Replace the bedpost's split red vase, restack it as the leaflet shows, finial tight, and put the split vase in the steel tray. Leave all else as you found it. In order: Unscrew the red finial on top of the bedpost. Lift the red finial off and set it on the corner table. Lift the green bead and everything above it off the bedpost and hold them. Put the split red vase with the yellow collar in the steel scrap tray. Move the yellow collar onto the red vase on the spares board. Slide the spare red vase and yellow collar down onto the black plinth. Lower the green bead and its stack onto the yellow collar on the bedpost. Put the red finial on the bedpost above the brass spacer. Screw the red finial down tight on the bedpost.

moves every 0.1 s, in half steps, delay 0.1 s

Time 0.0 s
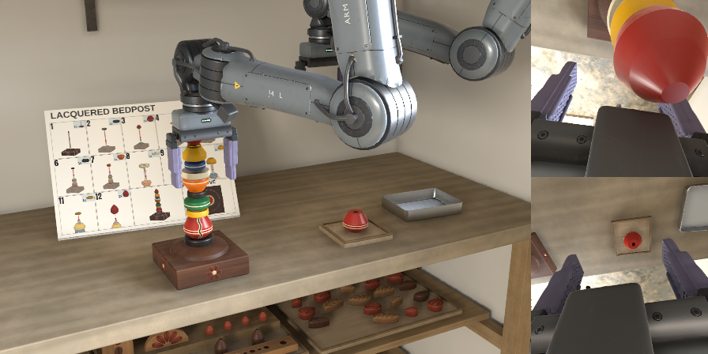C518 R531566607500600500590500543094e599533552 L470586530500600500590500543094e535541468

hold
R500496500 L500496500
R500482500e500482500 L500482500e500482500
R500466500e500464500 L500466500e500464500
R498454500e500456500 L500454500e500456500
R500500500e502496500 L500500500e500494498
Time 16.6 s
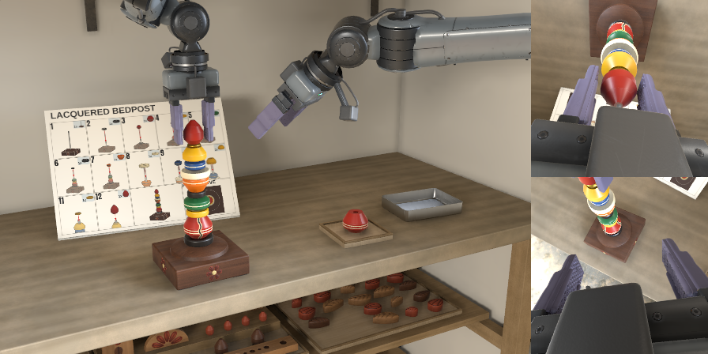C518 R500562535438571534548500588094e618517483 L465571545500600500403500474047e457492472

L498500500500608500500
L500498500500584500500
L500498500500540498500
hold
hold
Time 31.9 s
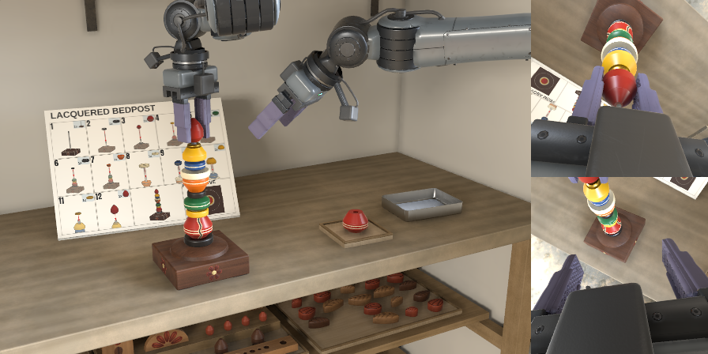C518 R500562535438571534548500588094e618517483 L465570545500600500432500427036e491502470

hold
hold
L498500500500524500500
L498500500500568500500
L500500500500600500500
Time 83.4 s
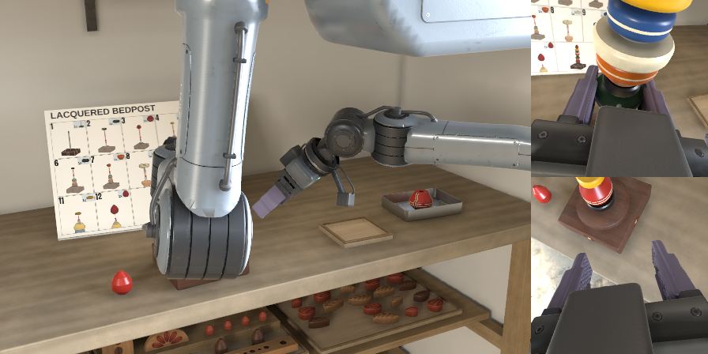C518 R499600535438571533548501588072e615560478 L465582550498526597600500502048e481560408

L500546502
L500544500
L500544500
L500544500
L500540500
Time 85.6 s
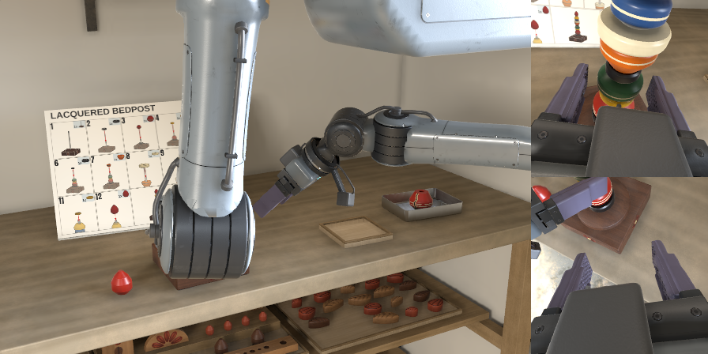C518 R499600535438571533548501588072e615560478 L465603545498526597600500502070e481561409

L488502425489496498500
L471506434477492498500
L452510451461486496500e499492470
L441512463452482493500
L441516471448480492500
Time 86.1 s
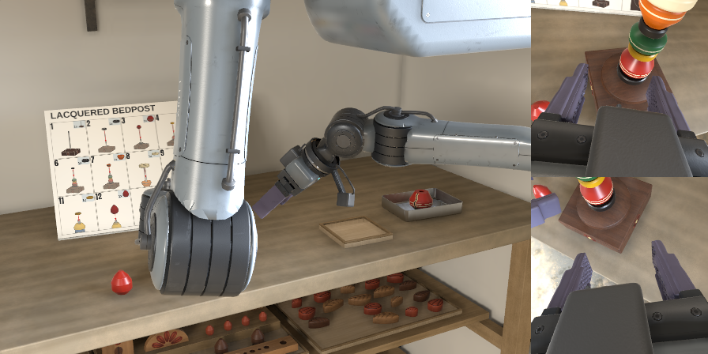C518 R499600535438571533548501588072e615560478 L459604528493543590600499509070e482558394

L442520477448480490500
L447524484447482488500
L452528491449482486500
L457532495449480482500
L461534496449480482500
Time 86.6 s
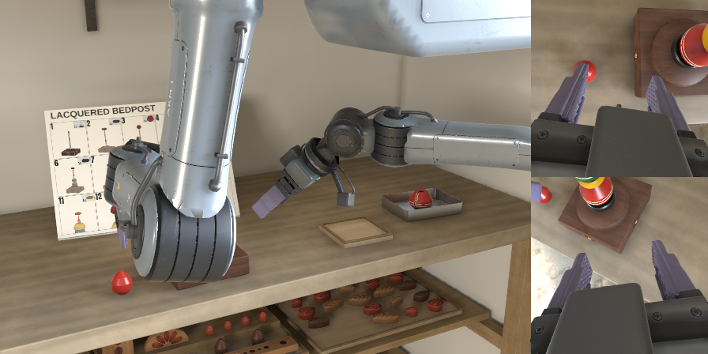C518 R499600535438571533548501588072e615560478 L442611522486584553596497529070e476559405

L462532500449480482500
L465530499450480482500
L469526499452482481500
L475522498461486486500
L484512501474492490500
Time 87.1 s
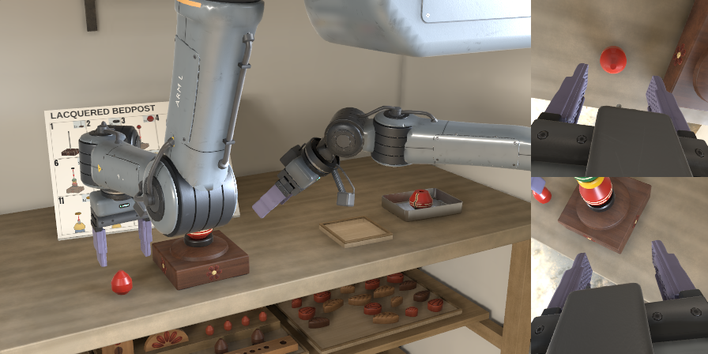C518 R499600535438571533548500588072e615560478 L433619521497600509588498547070e475558435

L494506499485496494500
L500502500
L500502500
hold
hold
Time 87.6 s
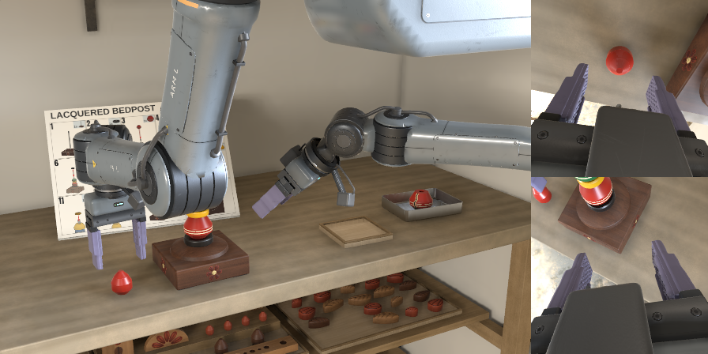C518 R499600535438571533548501588072e615560478 L431621520500600500587500550070e471556443

L500506502
L500518502
L500532500
L500544500
L500548500
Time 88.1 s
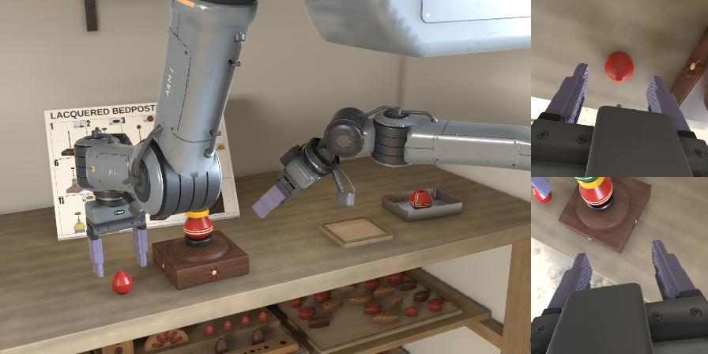C518 R499600535438571533548501588072e615560478 L431626521500600500587500550070e470555443

L498546500
L498536500
L498522500
L500510500
hold
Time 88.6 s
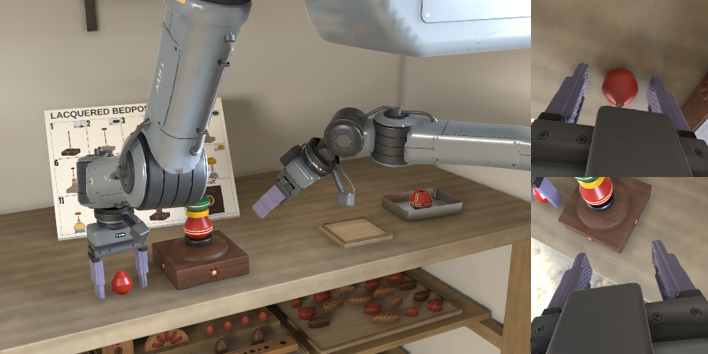C518 R499600535438571533548501588072e615560478 L431636521500600500587500550070e466554444

hold
hold
hold
L502500502
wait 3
L500500500500500500460
L500500500500500500460
L500500500500500500460
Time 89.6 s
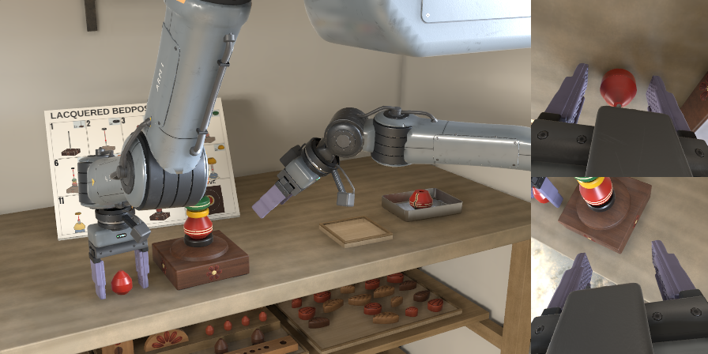C518 R499600535438571533548501588072e615560478 L431636521500600500587500550070e466554444

hold
L500500500500500500460
L500500500500500500460
L500500500500500500490
L500500500500500500490
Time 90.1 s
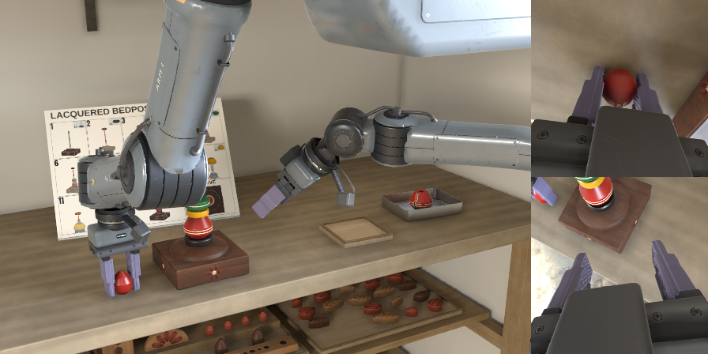C518 R499600535438571533548501588072e615560478 L431636521500600500587500550036e466554444

L500500500500500500490
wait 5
R500496500 L500496500
R500488500e503486506 L500488500e502488500
R500476500e503474506 L500476500e502474500
R500466502e500464502 L500466502e500464500
R500456500e500460500 L500456500e502462500
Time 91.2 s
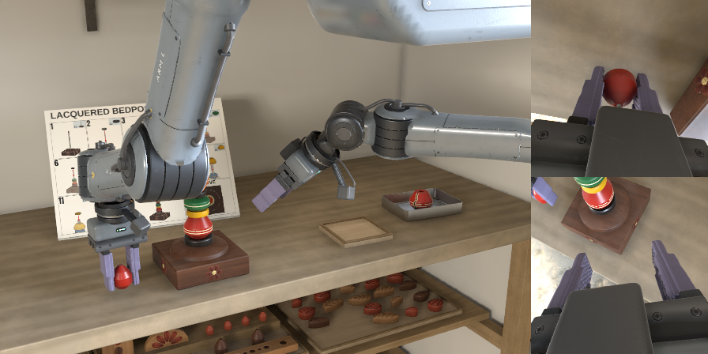C518 R499596535438571533548500588072e616557479 L431632521500600500587500550036e466551444

R500448498e500458500 L500446500e504460497
R500452500e500458500 L500452500e502460500
R500460502e500460500 L500460500e498458500
R498462500e500460500 L500460500e498460500
R498460500e500460500 L498458500e500460500
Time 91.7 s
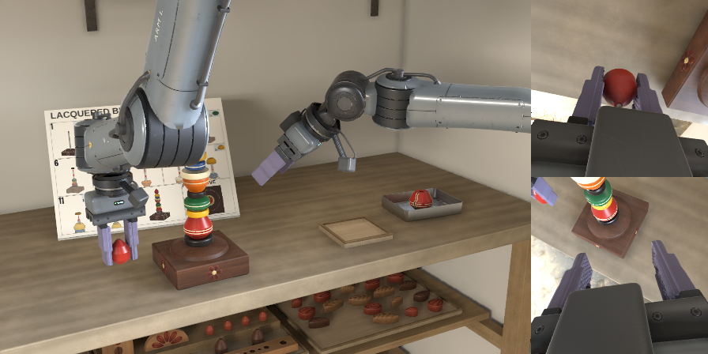C518 R499583535438571533548501588072e616546479 L431619521500600500587500550036e467540444

R500458500e500460500 L500460500e500460500
R500462500e500460500 L500462500e500460500
R500464500e500460500 L500462500e500460500
R500458500e500460500 L500458500e500460500
R500458500e500460500 L500460500e500460500
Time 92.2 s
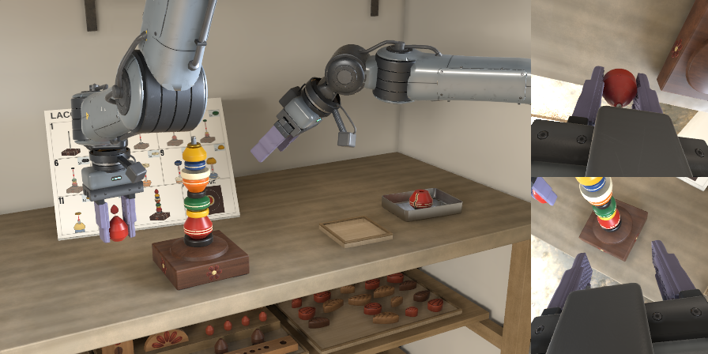C518 R499572535438571533548501588072e615535479 L431608521500600500587500550036e467529444

R500462500e500460500 L500462500e500460500
R500462500e500460500 L500462500e500460500
R500460500e500460500 L500460502e500460500
R500464500e500460500 L500464500e498460500
R500474500e500460500 L500472500e496458503
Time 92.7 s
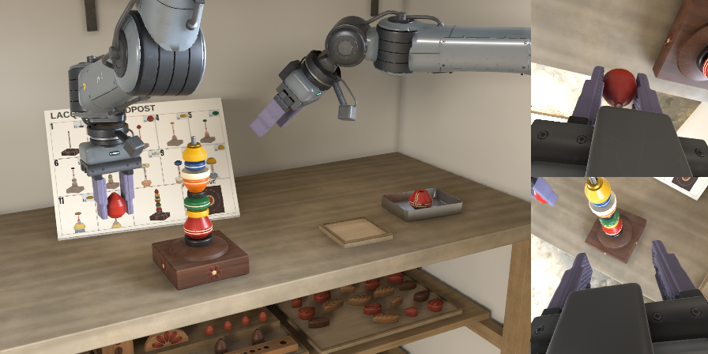C518 R499561535438571533548501588072e615524479 L431597521500600500587500550036e467518444

R500484500e500472500 L498484500e496472503
R500494500e500490500 Le498490500
Re500502500 L502500498
hold
hold
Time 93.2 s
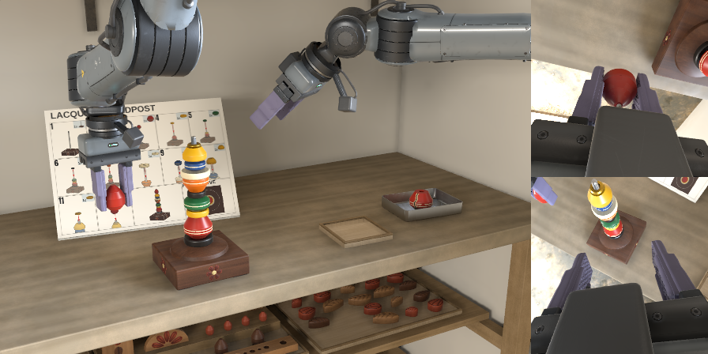C518 R499558535438571533548501588072e615518479 L431594521500600500587500550036e466512444

hold
L505490503500496500500
L509478509500494500500
L521460515500490500500
L529442520500484500500
L539428526500478500500
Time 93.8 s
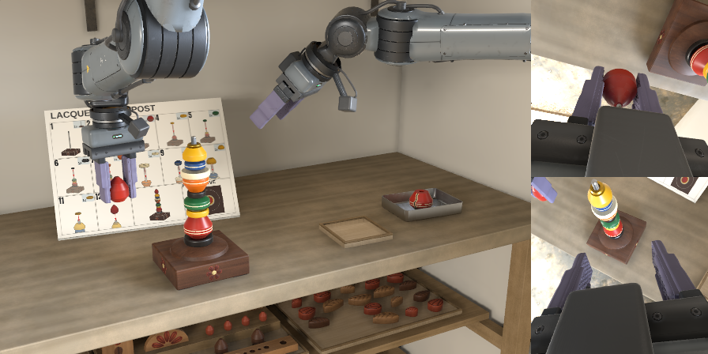C518 R499558535438571533548501588072e615518479 L433589523500600500584500554036e469513444

L543420532500476500500
L548420537500474500500
L555428542498472500500
L569448550498472500500
L576470555500472500500
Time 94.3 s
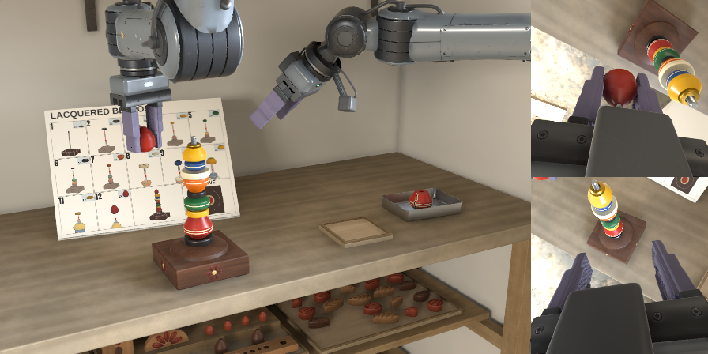C518 R499558535438571533548501588072e615518479 L446569532500600500569500572036e478514448

L571490550500474500500
L559502543500480500500
L543504532502486500500
L525502518502492500500
L511502506
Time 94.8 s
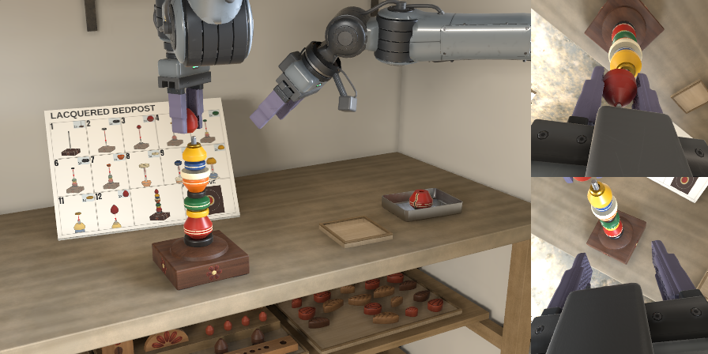C518 R499558535438571533548500588072e615518479 L463565544500600500552500585036e482511456

hold
hold
hold
L500504502
L500512502
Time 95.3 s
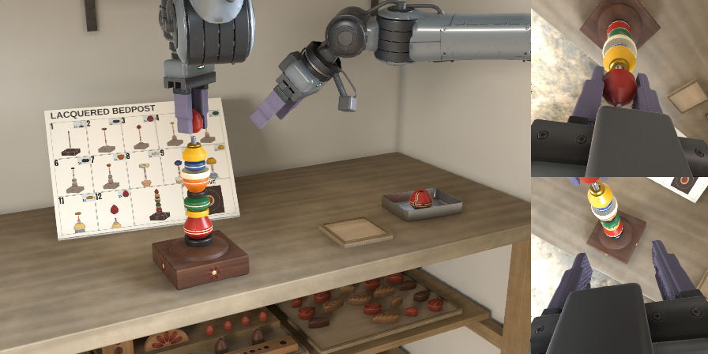C518 R499558535438571533548501588072e615518479 L465566545500600500551500586036e482511456

L500514502
L500514500
L500514500
L500512500
L500514500
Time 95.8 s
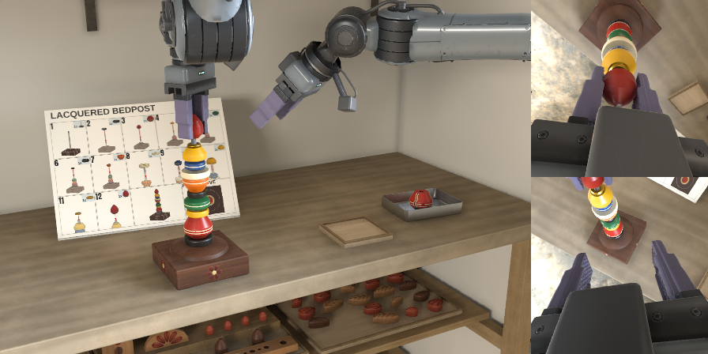C518 R499558535438571533548501588072e615518479 L465568545500600500551500586036e482510457

hold
hold
hold
hold
L500502502500546500500
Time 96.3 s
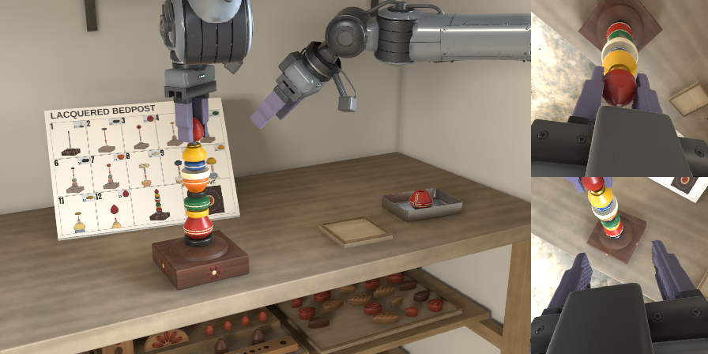C518 R499558535438571533548501588072e615518479 L465570545500600500551500586036e482510457

L500502502500592500500
L500502502500608500500
L500502502500610500500
L500502502500610500500
L500502502500612500500e477484522
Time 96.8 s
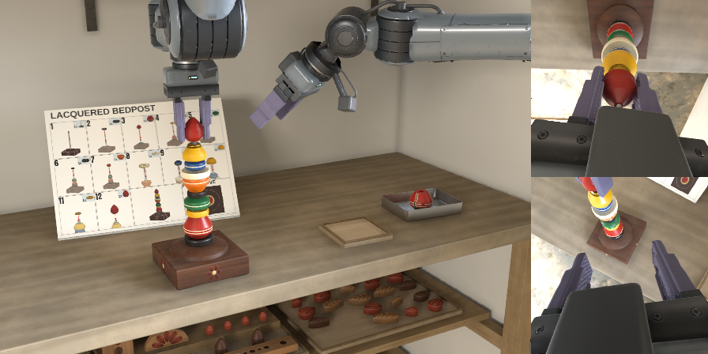C518 R499558535438571533548501588072e615518479 L465570545500600500598500517036e480509458

L500502502500612500500
L498502502500612500500
L498502502500610500500
L498502502500610500500
L498502502500612500500
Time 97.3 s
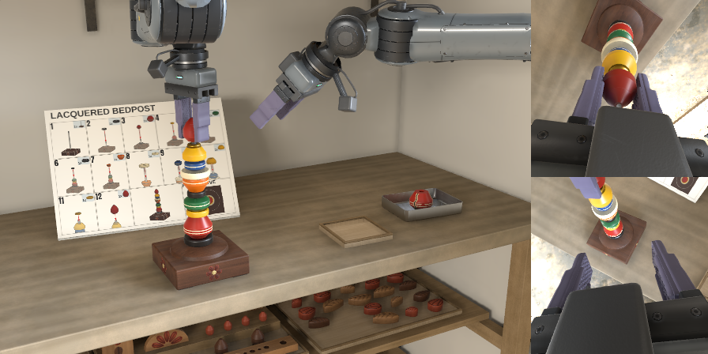C518 R499558535438571533548501588072e616518479 L465570545500600500564500423036e473505464

L500502500500612502500
L500502500500610502500
L498502502500610500500
L498502502500612500500
L498502502502610500500
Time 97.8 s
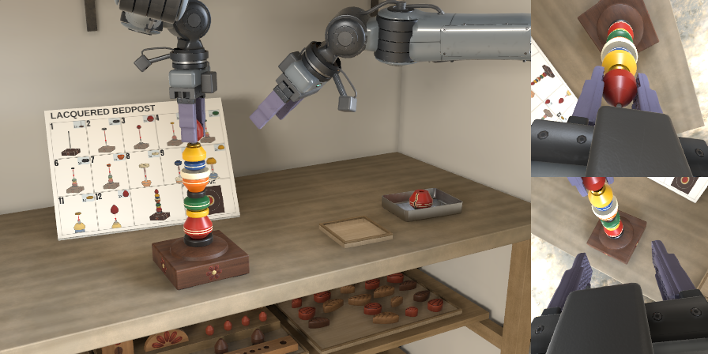C518 R499558535438571533548501588072e615518479 L465570545500600500466500406036e463497470

L500502500502610500500
L500502502500612500500
L498502502500610500500
L498502502500610500500e487484506
L500502502502612500500
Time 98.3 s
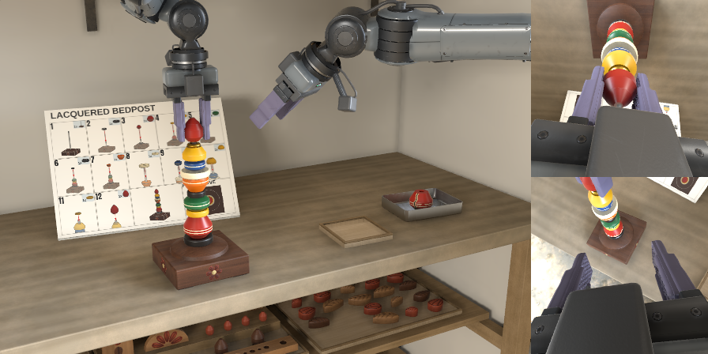C518 R499558535438571533548501588072e615518479 L465570545500600500402500483036e456491473

L500502502502604500500
L500502502500564500500
L500502502500522500500
L500502502
hold
